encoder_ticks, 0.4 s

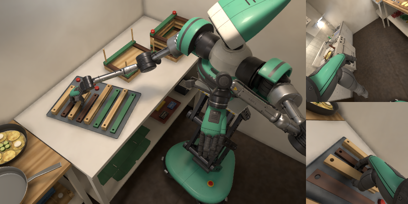R joints 35 36 -4 48 4 -60 50, 531 -611 33, -1 0 -100, 46 -89 0, 24, tips 14 27 124, 24 66 125, 7 67 124, -10 40 63, -21 39 57. L joints 107 53 -71 121 75 -115 87, 409 198 450, 0 1 -100, -87 -50 0, 96, tips 15 12 123, 21 -106 124, 4 -106 125, -13 -107 122, -28 -104 102. Torso joints 388. Base. Camera 851 445 1244, -41 -48 -77, -74 67 -3
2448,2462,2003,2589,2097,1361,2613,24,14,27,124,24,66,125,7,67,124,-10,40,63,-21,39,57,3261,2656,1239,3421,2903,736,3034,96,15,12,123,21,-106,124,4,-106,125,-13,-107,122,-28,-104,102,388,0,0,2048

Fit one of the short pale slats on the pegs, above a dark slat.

2443,2465,2006,2605,2100,1349,2611,10,17,44,119,22,55,123,6,60,122,-10,40,59,-21,40,54,3261,2656,1239,3421,2903,736,3034,96,15,12,123,21,-106,124,4,-106,125,-13,-107,122,-28,-104,102,388,0,0,2048
